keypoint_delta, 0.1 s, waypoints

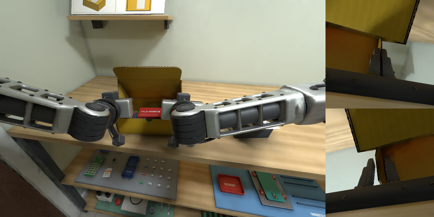R 58 235 381, 5 34 94, -100 -3 7, 22. L -141 234 388, -1 35 94, -100 5 -3, 2. Base. Head 0 34. Camera 1137, 0 56 83, 100 0 0

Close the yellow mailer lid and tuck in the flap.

R500487475499501500500500500 L500499500505501500496501500 B500500500 E503501
